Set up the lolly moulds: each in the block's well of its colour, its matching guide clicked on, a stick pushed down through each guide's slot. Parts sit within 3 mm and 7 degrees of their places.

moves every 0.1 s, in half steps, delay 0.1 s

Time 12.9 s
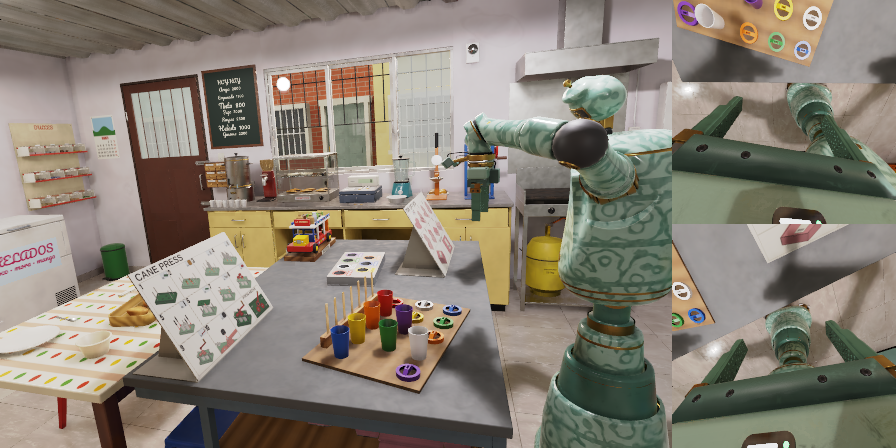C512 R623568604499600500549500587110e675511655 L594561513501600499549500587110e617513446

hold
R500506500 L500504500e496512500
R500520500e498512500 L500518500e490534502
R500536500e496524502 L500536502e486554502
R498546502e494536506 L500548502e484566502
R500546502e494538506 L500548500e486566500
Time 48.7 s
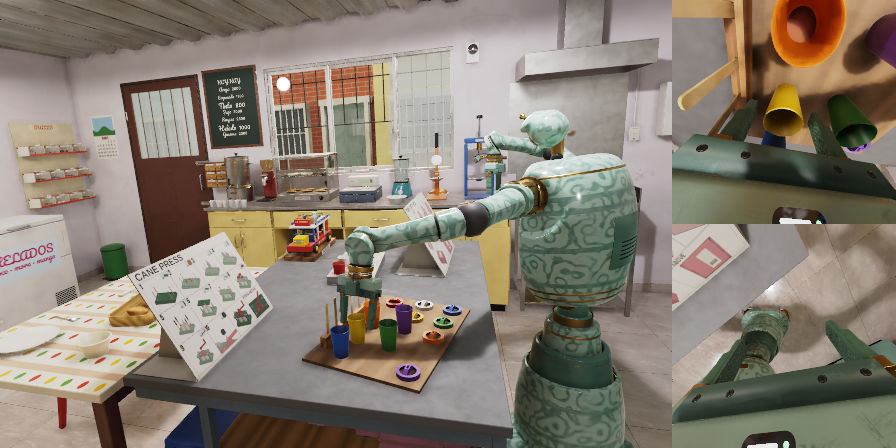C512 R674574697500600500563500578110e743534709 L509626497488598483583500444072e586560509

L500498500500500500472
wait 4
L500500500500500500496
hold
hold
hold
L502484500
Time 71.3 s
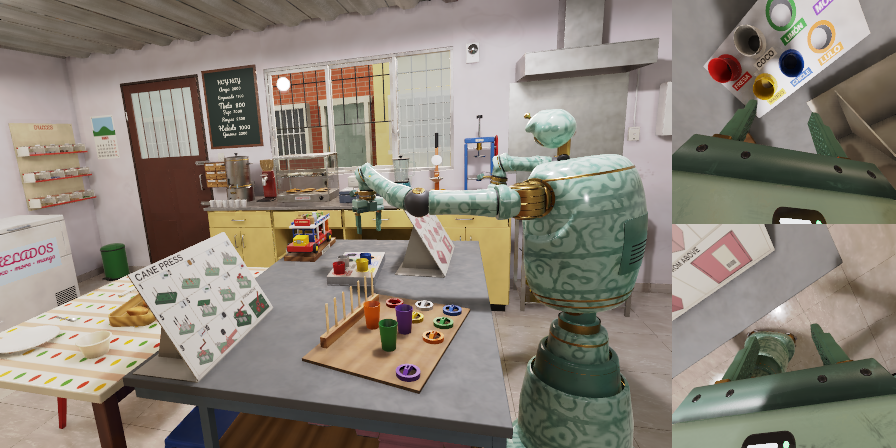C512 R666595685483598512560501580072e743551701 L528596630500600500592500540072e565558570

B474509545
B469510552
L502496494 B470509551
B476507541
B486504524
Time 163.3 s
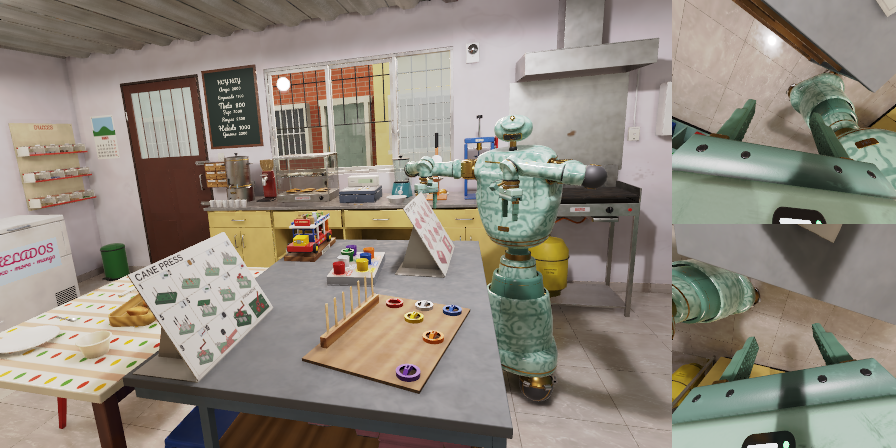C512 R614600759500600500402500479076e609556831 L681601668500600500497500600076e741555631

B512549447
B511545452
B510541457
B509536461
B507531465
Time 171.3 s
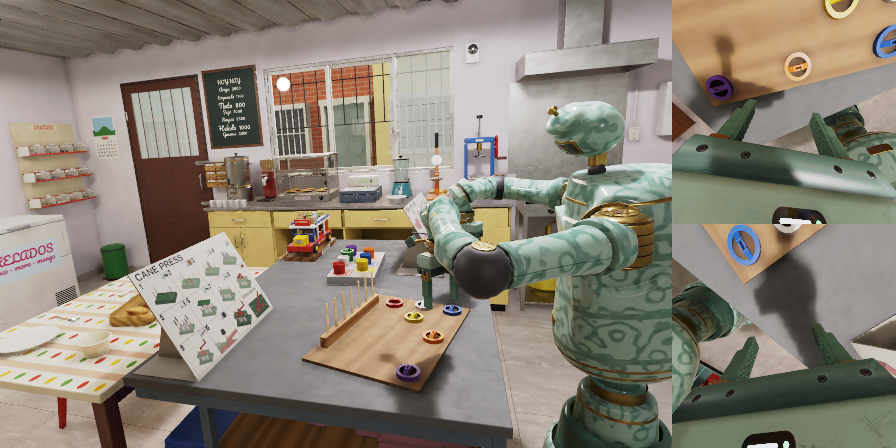C512 R598607563500600500434500575076e647557617 L560607482500600500586500551076e559560410

R500500498 L500500498
R494504488 L490508490
R485506476 L479518477
R471512453 L461532461
R460518433 L446544446502500502500
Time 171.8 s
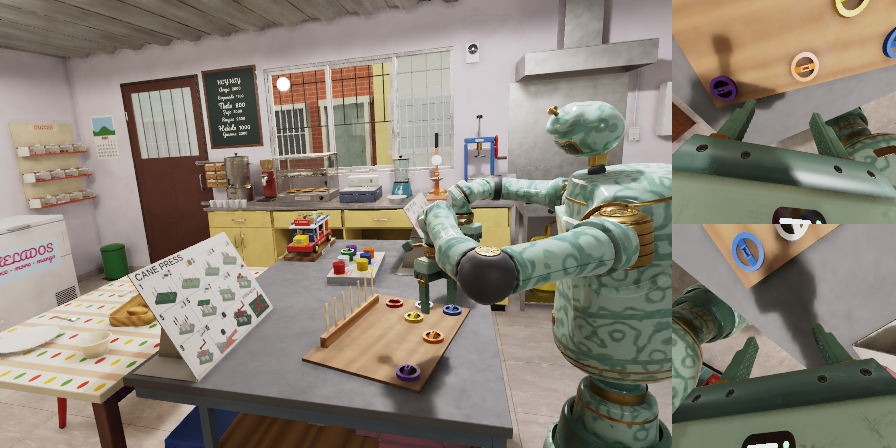C512 R595608560500600500434500575076e644557615 L557610478501600500586500551076e560561408

R452522423 L438550436
R450522421e426520440 L436552434
R450522419 L438552438
R450524419 L442548442
R450524419 L455536455
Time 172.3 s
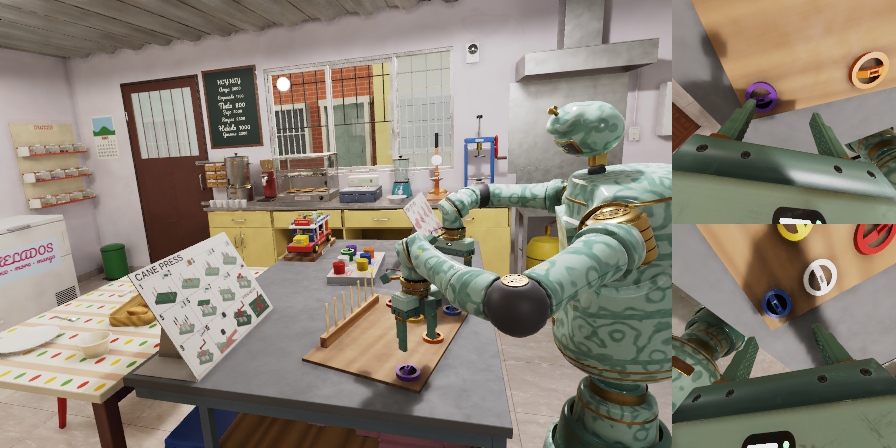C512 R582614538501600500434500575076e624560600 L540624461500600500586500551076e567569395

R450522419 L473522471
R450522419 L488510488
R448522418e458526417
R448522418
R450522419498502502500
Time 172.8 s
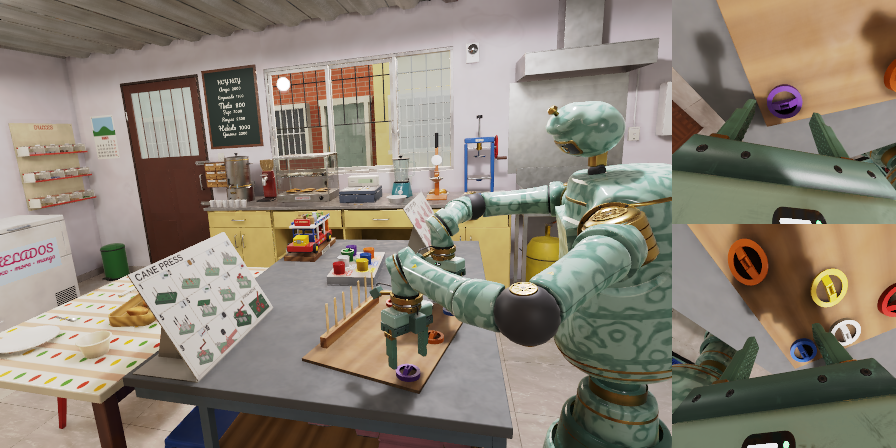C512 R568621515501600501434500575076e609565578 L535628455500600500586500551076e569572392

R452522423
R454520429
R466514445
R479508465500500502500
R490504486
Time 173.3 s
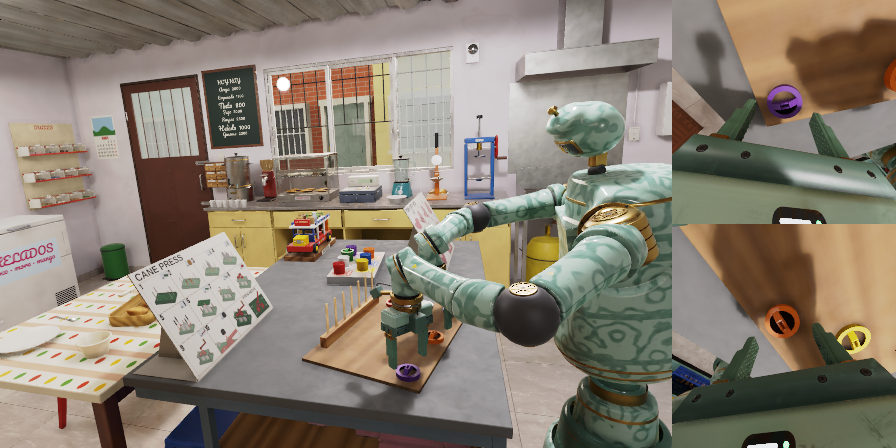C512 R557626497501600500435500576076e604569553 L535628455500600500586500551076e569572392

hold
hold
hold
R500506500 L500516502
R500516502 L498532502
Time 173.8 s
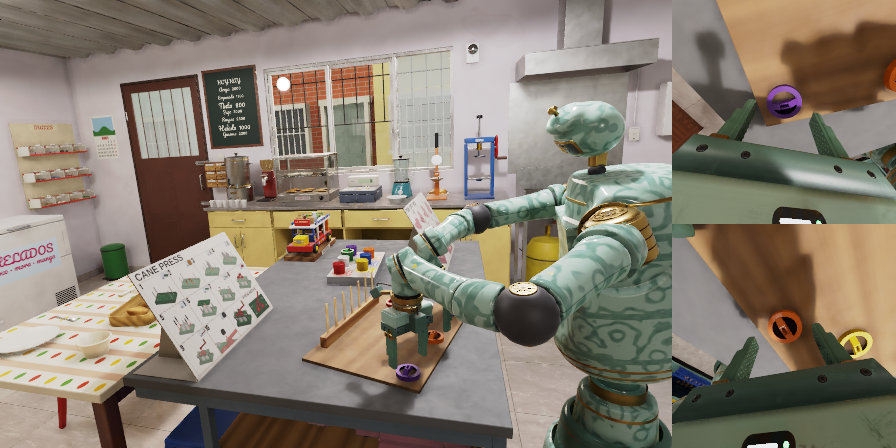C512 R556627496500600500435500576076e604570551 L535629455500600500586500551076e569572392

R502530502 L498538502
R502538502 L500536502
R502532502 L502522502
R502522500 L502506500
hold
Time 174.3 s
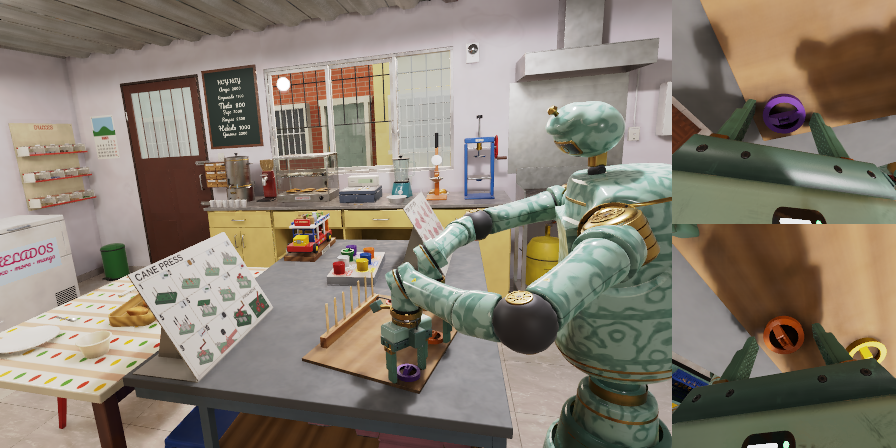C512 R556635496500600500435500576076e604574550 L534637456500600500586500551076e569576393

R500502500
R500500500500500500466 L500498500500502500466
hold
hold
hold
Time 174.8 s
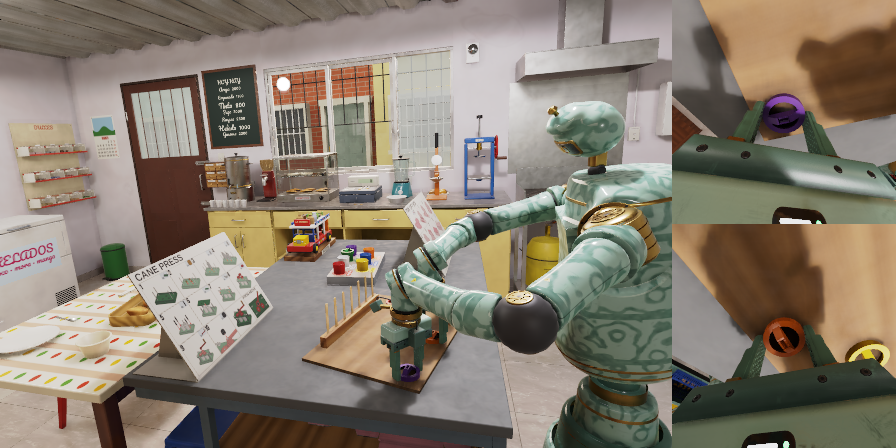C512 R556636496500600500435500576053e605575550 L534637456500600500586500550054e569576393

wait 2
R502484502 L502484500
R504466504 L504466502
R511444518 L518444511500508500500
R521428535 L531428521500518500500
R529420547 L543420531500526500500
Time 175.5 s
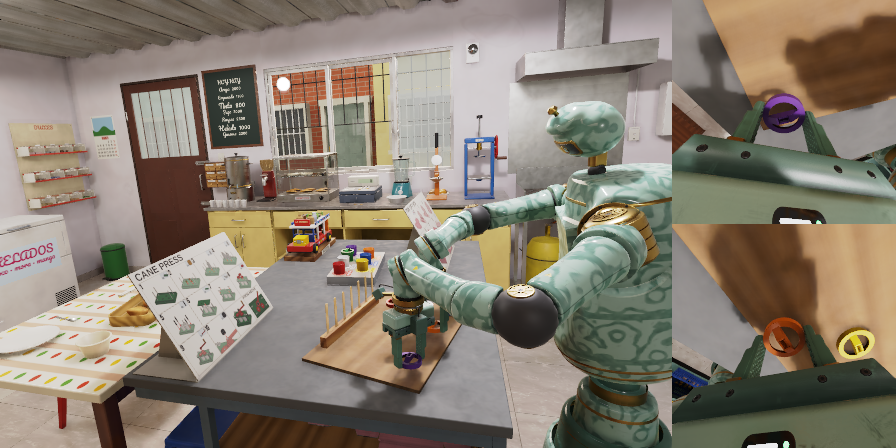C512 R558627499500600500435500576053e604571553 L536628457500600501588500547054e569573393

R532420553 L549418535498530500500
R534420557 L551418537498530500500
R534420557 L551420537500530498500
R534420557 L551418537500532498500
R534420555 L551418537500532500500
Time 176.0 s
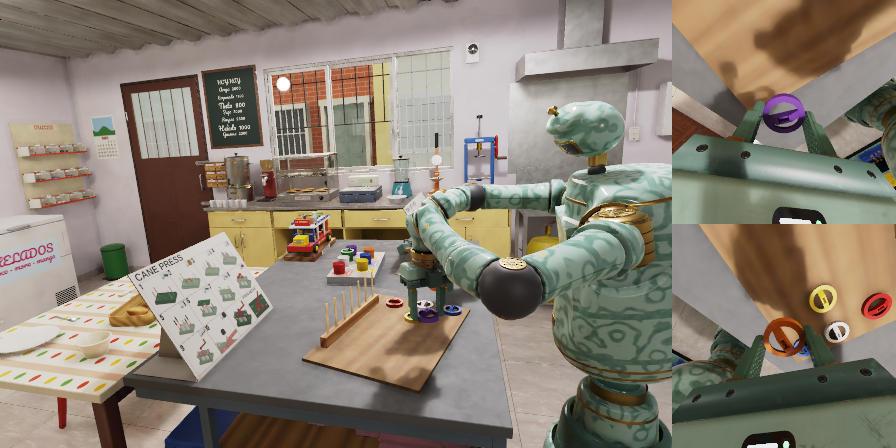C512 R566605514500600500435500576053e607556572 L549606468499600501598500521054e565563397

R534420557 L551418537498530500500
R534420555e535448549 L551420537498530498500
R534422555 L549422537500530498500
R531430551 L545428533500526500500e491452540
R523446537 L535446523500520500500e495464532
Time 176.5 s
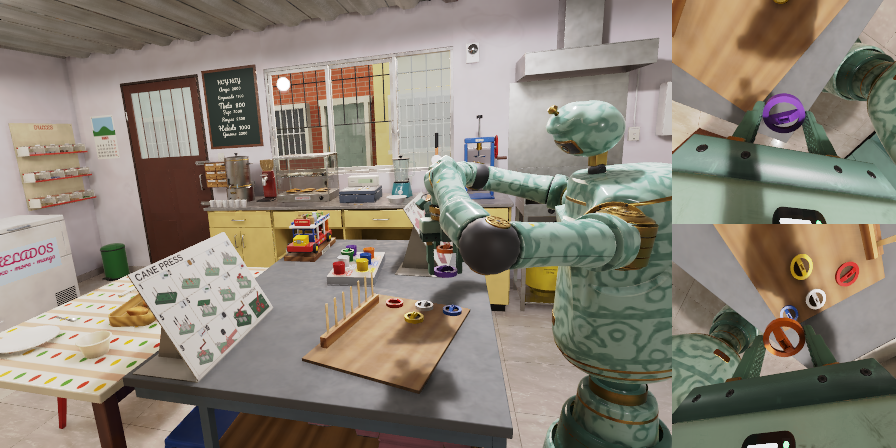C512 R575584529500600500435500576053e616541586 L562584478500600500600500492054e560548407

R515464522 L522466515500514500500e497478520
R508482510 L510484506
R502496502502500500500 L502496502
R500498500
hold
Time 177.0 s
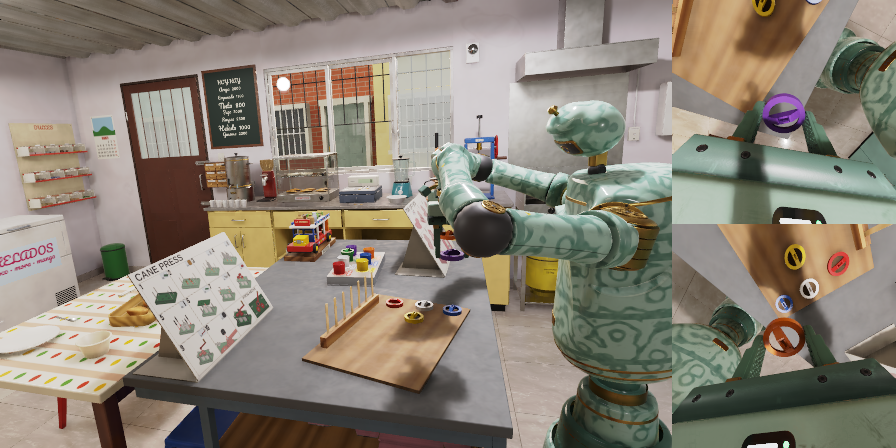C512 R578577533500600500435500576053e620535591 L566577481500600500599500484054e560543413

hold
B501497499
B502492498
B502486497
B503479496
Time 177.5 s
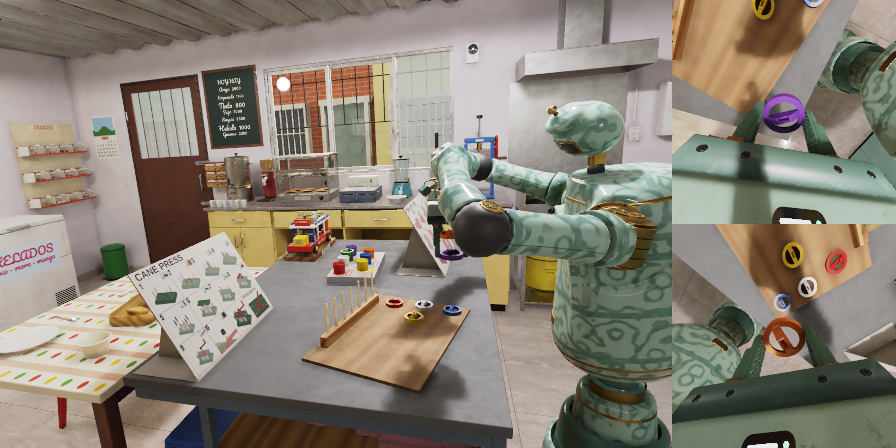C512 R578577536500600501435500576053e621535592 L566577484500600501599500483054e560543414

B505474494
B506469493
B507463492
B508458491
B509454490
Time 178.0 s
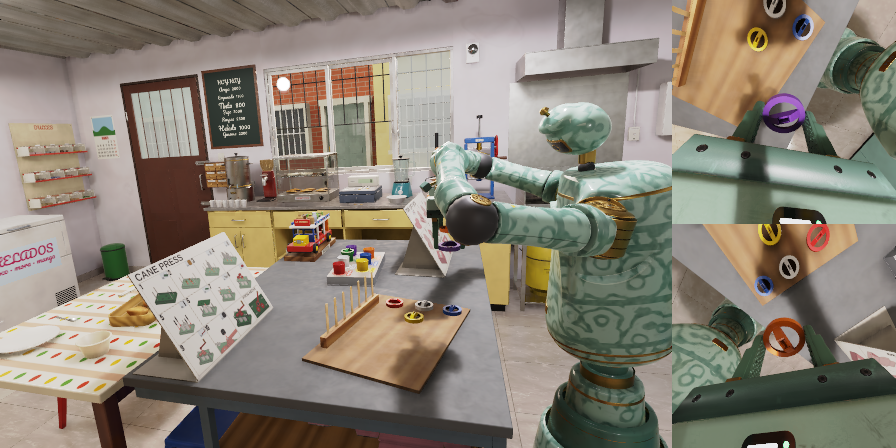C512 R584577555500600501437500578053e627535609 L570577503500600500598500481054e562543432

B509449489
B510445488
B510442487
B511439487
B512436486
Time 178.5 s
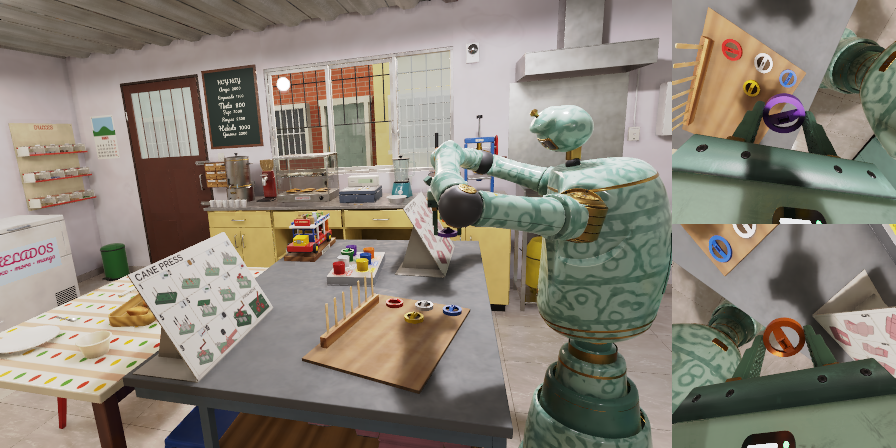C512 R595577589500600500441500581053e640535639 L579577538500600500597501476054e567543466

L502498500 B512433485
B512431485
B512430485
B512430485
B512430485
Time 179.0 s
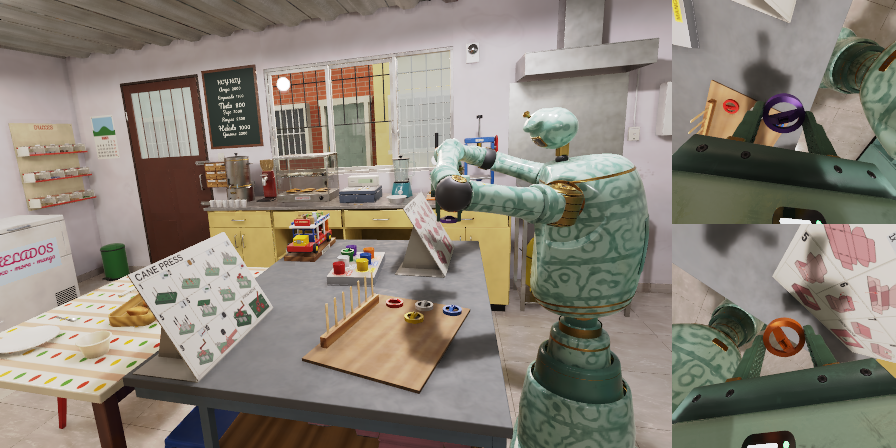C512 R611577631500600500446500584053e658535678 L592577581500600500596501471054e575543509

B513430484
B513430484
B512431485
B512433486
B512435486
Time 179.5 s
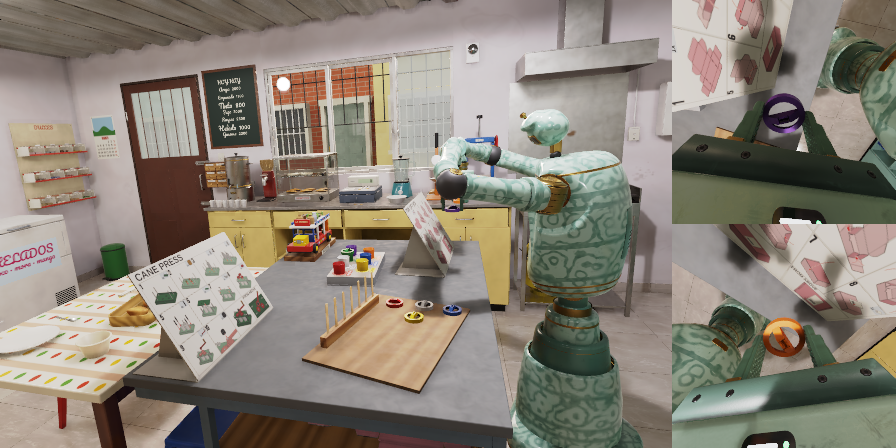C512 R629577672500600500451500587053e679535717 L607577623500600500594500465054e587543553

B511438486
B510441487
B510445488
B509449489
B509453490
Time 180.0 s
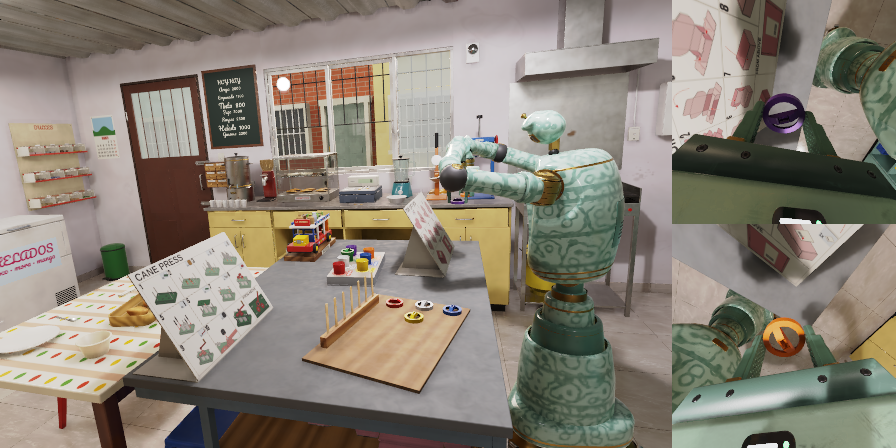C512 R647577707500600500455500589053e700535749 L623577659499600500592501460054e599543591

B508457491
B507462492
B506468493
B505474494
B504479495
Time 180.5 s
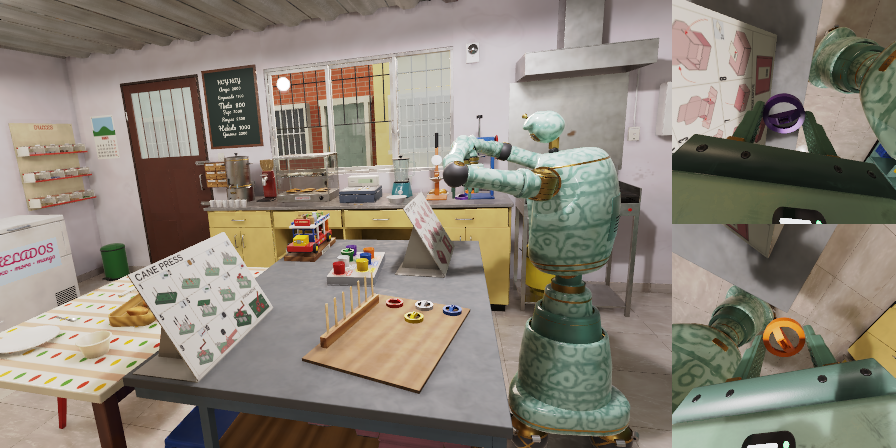C512 R659577729500600500458500591053e714535771 L633577682499600500591501458054e608543616

B503484496
B502491498
B501496500
B501497503
B502494507
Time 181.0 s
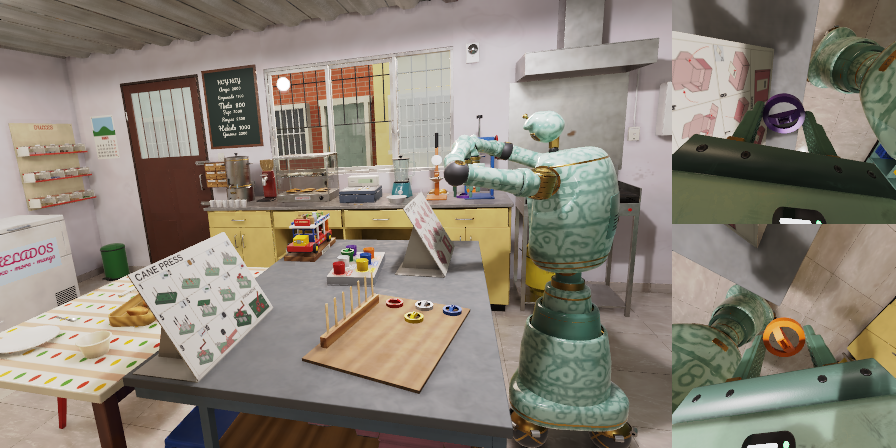C512 R662577735500600500459500591053e719535778 L636577688500600500590501457054e611543624

B503489512
B505483517
B508479522
B510475528
B511470533
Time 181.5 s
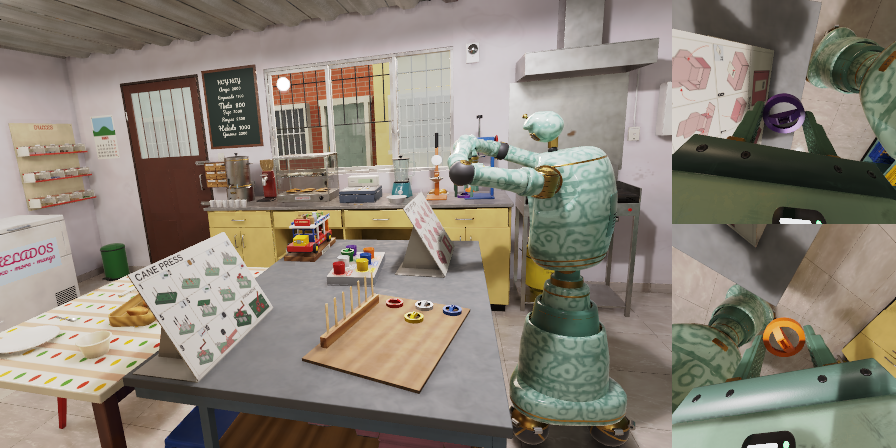C512 R661577738500600500453500588053e716535783 L638577690499600500593501463054e616543624

B513466537
B514462541
B516458545
B518454549
B519451553
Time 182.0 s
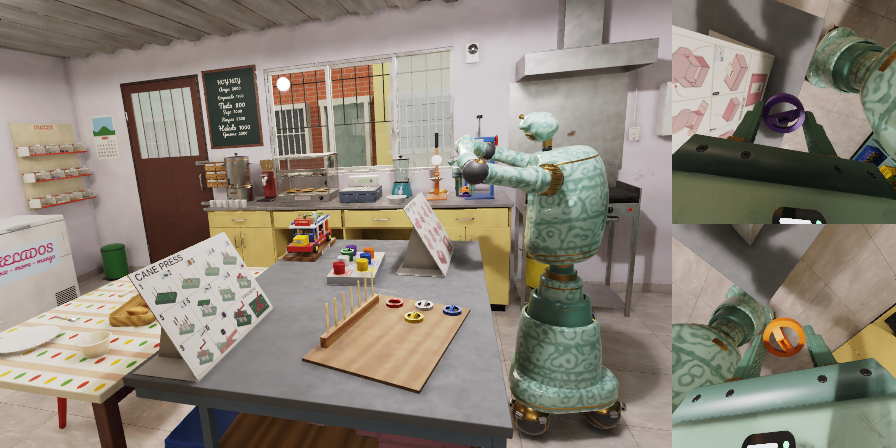C512 R656577746500600500440500580053e704535798 L641577694499600500597501478054e629543626

B520449556
B522446560
B523443563
B524440565
B525438567
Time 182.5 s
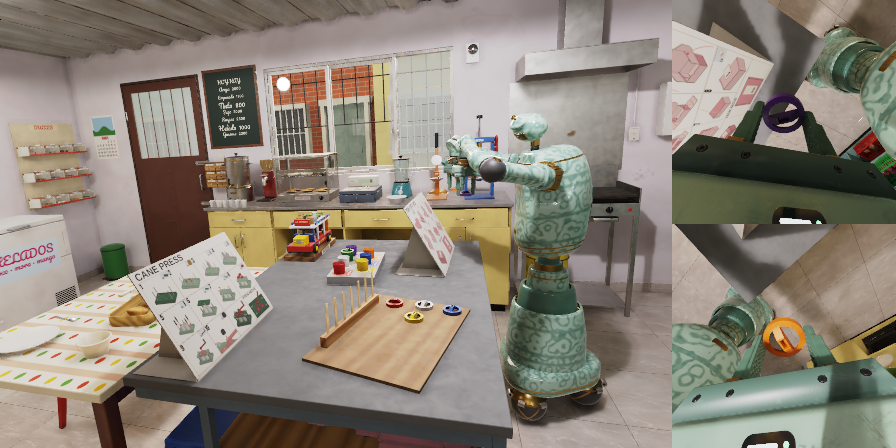C512 R647577755500600500423500564053e682535817 L644577702499600500600501500054e647543632

B526436569
B527435571
B527434573
B528433574
B528433574
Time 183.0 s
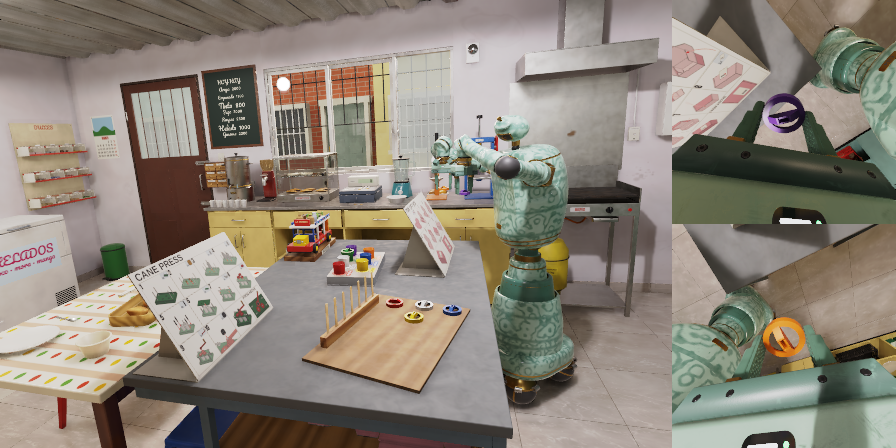C512 R634577764500600500409500541053e651535833 L645577712499600500596501528054e667543646

B528433574
B528433573
B528433573
B527434572
B526435572
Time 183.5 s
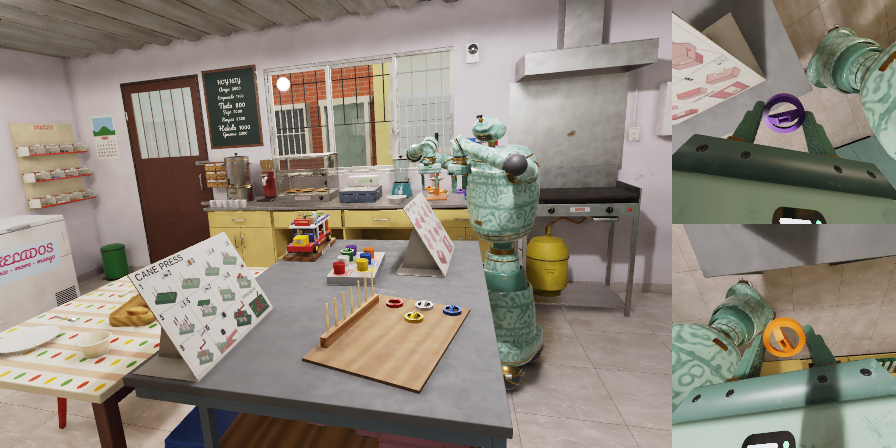C512 R617577769500600500401500513053e614535840 L643577723499600500584501554054e683543665

B526436570
B525438568
B524440565
B523443563
B522445560
